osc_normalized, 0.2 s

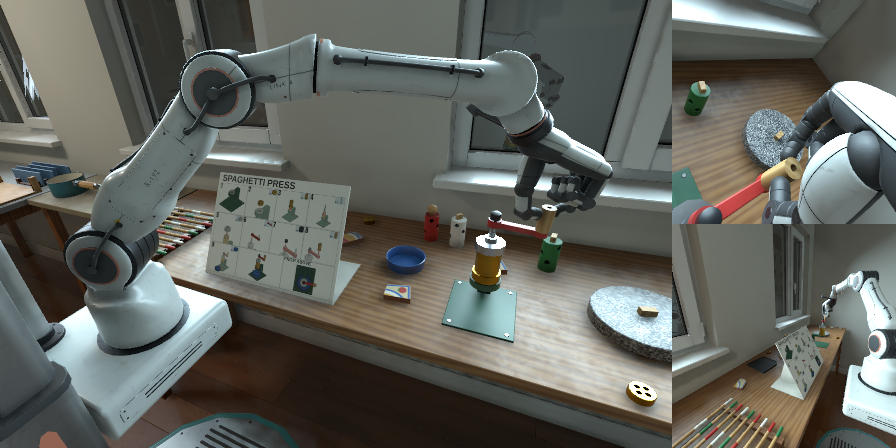R 465 -693 1065, 2 -2 -100, 56 -83 3, 9, tips 24 43 155, 26 83 157, 9 64 89, -14 61 80, -31 60 72. Base. Camera -248 -620 1397, 78 42 -46, 44 -89 -7

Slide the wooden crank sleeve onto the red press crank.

[0.000, 0.000, 0.000, 0.000, -0.002, -0.007, 0.83, 0.000, -0.022, 0.004, -0.002, 0.022, 0.006, 0.000, 0.000, 0.000, 0.000, 0.000, 0.000, 0.000, 0.000, 0.000, 0.000, 0.000, 0.000]
